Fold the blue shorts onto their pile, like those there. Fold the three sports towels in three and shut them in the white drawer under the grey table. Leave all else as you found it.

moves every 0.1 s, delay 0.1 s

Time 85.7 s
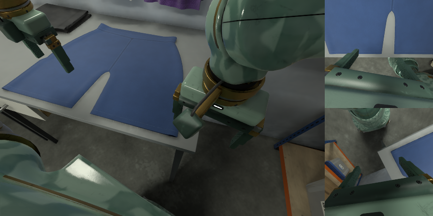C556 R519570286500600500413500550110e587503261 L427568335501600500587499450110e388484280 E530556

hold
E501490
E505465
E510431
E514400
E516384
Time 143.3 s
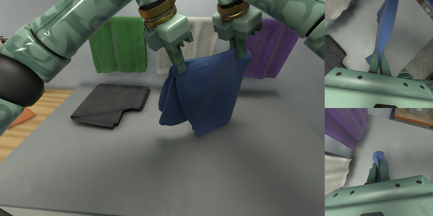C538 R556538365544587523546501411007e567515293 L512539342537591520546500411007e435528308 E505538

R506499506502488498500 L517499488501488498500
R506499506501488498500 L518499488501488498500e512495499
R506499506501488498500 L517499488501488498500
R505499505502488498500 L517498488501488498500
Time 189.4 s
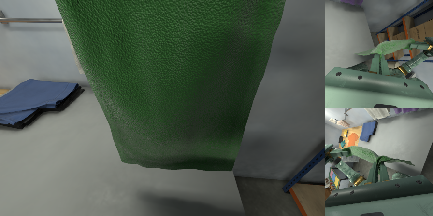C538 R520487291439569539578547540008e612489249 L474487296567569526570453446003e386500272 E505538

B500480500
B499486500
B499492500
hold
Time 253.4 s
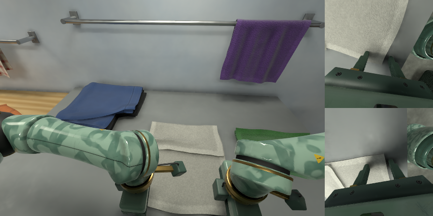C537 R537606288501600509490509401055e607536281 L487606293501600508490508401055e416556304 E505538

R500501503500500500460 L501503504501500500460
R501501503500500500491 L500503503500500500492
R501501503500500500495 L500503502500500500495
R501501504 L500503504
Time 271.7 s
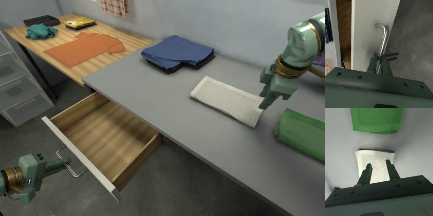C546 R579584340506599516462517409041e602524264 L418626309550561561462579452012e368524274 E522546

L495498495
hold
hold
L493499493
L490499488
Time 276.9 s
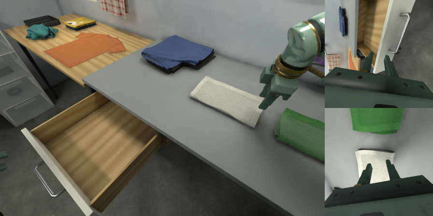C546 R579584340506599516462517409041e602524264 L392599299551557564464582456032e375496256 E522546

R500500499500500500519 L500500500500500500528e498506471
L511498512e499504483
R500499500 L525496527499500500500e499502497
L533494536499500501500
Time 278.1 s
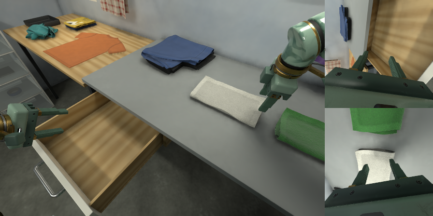C546 R579584340506599516462517409060e602524264 L422594332550560563463580454060e366514249 E522546

L533494536
L534494539
L534494538499499501500
L537493531497499503500
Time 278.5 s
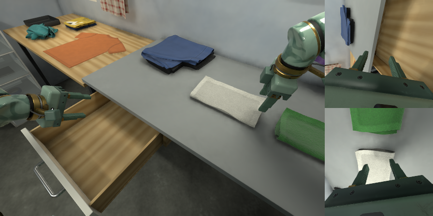C546 R579584340506599516462517409060e602524264 L436592347550561562462579453060e364533261 E522546

L545493520492500506500
L551494512489500509500
L553494508487500510500
L552494508487499510500
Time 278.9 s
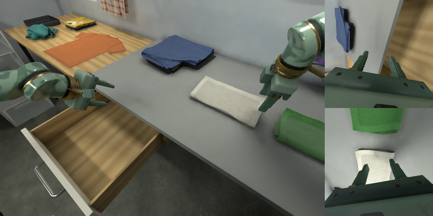C546 R579584340506599516462517409060e602524264 L452590356546568557457573447060e371538285 E522546

L552494507487499510500
L552494507487500511500e554495556
L552493507488500511500e560489550
R498500499500501500500 L550495506489500509500e559489540
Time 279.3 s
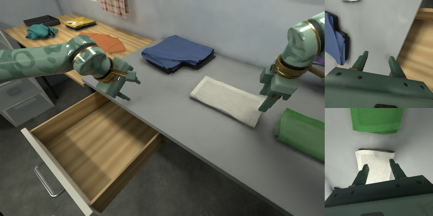C546 R579584340506599516462517409060e602524264 L476587359533585541447552434060e390539310 E522546

R495502499500504500500 L546499503492500506500e552493529
R493505498500506500500 L541503502494500505500
R492506498499506500500 L539505502495500504500
R492505498499506501500 L540504503495500504500
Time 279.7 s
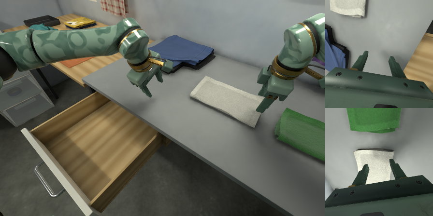C546 R577585340507599515458517411060e601524265 L495587361523593529442537428060e413536323 E522546

R492505498499507501500 L540504503496500504500
R492505498500507501500 L540503503496500504500
R492505498500506500500 L540503503495500504500
R492505498499506500500 L540504503495500504500
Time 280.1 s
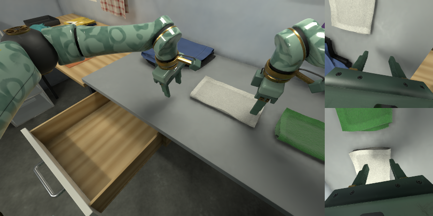C546 R575587339508599513450515415060e600526266 L510588362518596523440529426060e433535328 E522546

R491505498499507500500 L540504503495500504500
R491505499500507500500 L540504503495500504500
R492505498500506501500 L540503503496500504500
R494504498499505501500 L531502502497500503500
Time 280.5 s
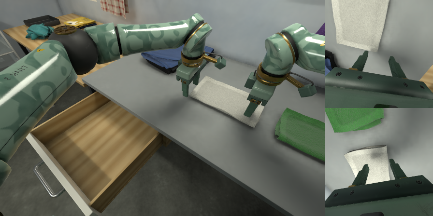C546 R571590339509599512442515420060e598527268 L527590364512598515438519424060e456535327 E522546

L516501501
hold
hold
hold
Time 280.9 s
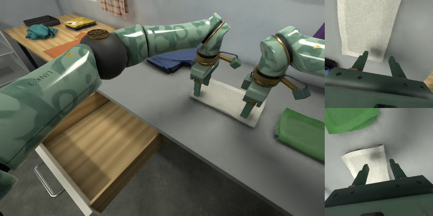C546 R569591339509599510438513423060e597527268 L537591364508599511438513423060e469535323 E522546

R501505501 L502505502
R502511502 L503511504
R502515503 L504514506
R502514503 L504514505
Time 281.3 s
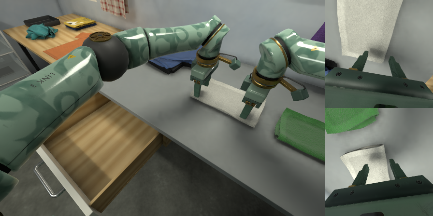C546 R570594339509599510438513423060e597529269 L538594365508599511438514423060e471537323 E522546

R501511501 L503512503
R501509500 L501509501
R500509499 L500508500
R500509500 L500508500
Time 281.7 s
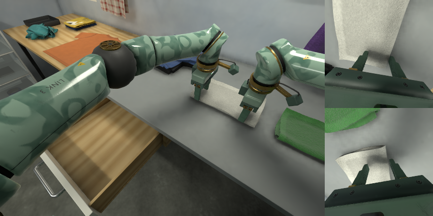C546 R570599340508599510438513423060e596532269 L539599367508599511438514423060e474540321 E522546

R500508500 L500508500
R500507499 L500508499
R499505499
hold
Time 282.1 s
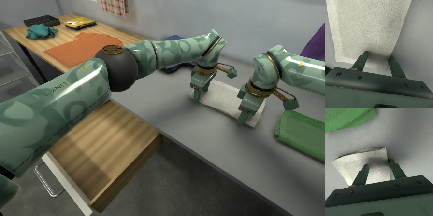C546 R570602340509599510438514423060e596534270 L539602367508599511438514423059e474542321 E522546

hold
hold
R500501500
R500503500
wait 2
R500503500500500500460 L500504500500500500490
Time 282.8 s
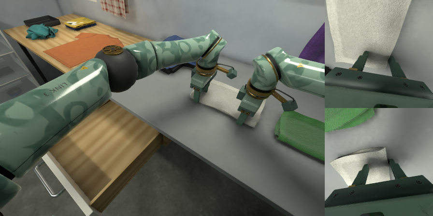C546 R570603340508599511438514423060e596535270 L539602367508599511438514423059e475542321 E522546

R501504501500500500460 L501504500500500500490
R502504502500500499460 L501503502500500500490
R501504501499500500490 L502504503500500500490
R502505502499500500492 L502504503500500500490
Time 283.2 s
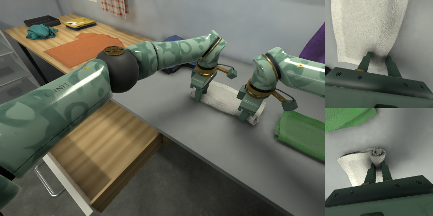C546 R571603341509599511438515423016e596535270 L540602368509599511438514423043e475542321 E522546

R503505502500500500492 L502504503500500500490
R503505503500500500493 L503504504499500500490
R504506503499500500493 L502504504499500500490
R504506504499500500494 L502504503500500500490
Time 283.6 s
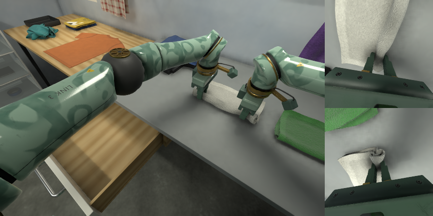C546 R571603342509599512438515423013e596535271 L541603369509599511438514423025e478542319 E522546

R504506504499500500494 L502504503500500501490
R504506504500500500494 L502505503500500501491
R505506503 L502505503500500501492
L501505503500500500493
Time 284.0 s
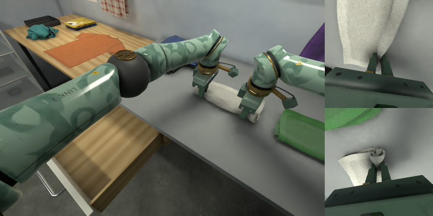C545 R572603343509599511438514423013e595535271 L542603370509599511438515423014e481543318 E522546

L500505502499500501493
L500505502499500501494
hold
hold
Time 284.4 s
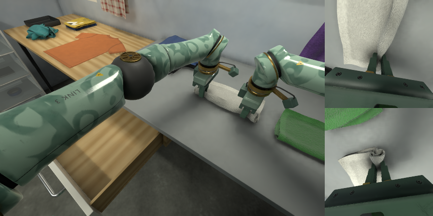C545 R572603344509599512438515423013e595535271 L542603370509599511438514423013e484543316 E522546

hold
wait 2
R502502500 L499501500501500500500
R502498499500500499500 L499498500
R501495499 L498495500501500499500
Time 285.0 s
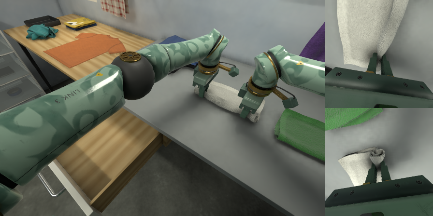C545 R572603343509599512438515423013e595535271 L542602370509599511438514423013e483543317 E522546

R500492498501500499500 L498492498501500499500
R499491498501500499500 L497490498501500499500
R498488497502500498500 L497489497501500499500
R496483494503500497500 L496483495503500498500
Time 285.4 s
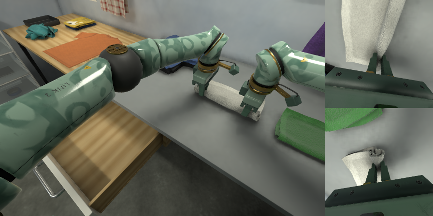C546 R572600342510599513438516423012e596533270 L541600369510599513438516423012e477540320 E522546

R494477492504500496500 L494477492504500496500
R493474490505500496500 L492474489505500496500
R492473490505500496500 L491474489505500496500
R493473490505500496500 L491474489505500496500
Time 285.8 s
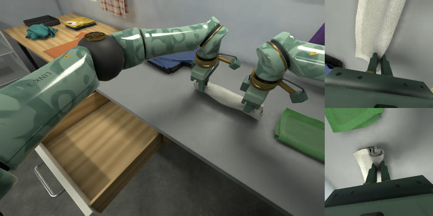C546 R570591340515597518439523424011e598527267 L539591367514597518439523424012e466536324 E522546

R492474489505500496500 L491474488505500496500
R488475485504500497500 L488475484504500496500
R484476480503500497500 L484476479503500497500
R482477477503500497500 L481477477503500497500
